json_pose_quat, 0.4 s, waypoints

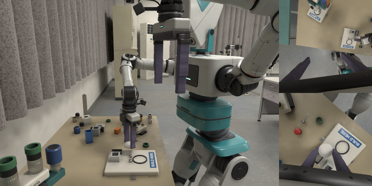R 419 -34 815, 0 -1 -100, -21 98 -1, 55. L 400 331 1181, 0 0 -100, 0 -100 0, 128. Base. Camera 641 820 1284, -30 -93 -24, -95 30 0
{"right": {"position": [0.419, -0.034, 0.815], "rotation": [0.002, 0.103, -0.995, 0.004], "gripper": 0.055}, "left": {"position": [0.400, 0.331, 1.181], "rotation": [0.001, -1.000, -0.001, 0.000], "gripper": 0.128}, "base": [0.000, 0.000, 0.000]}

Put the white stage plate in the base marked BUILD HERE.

{"right": {"position": [0.394, 0.039, 0.801], "rotation": [-0.002, 0.109, -0.994, 0.002], "gripper": 0.046}, "left": {"rotation": [0.000, -1.000, -0.001, 0.000]}, "base": [0.000, 0.000, -0.001]}
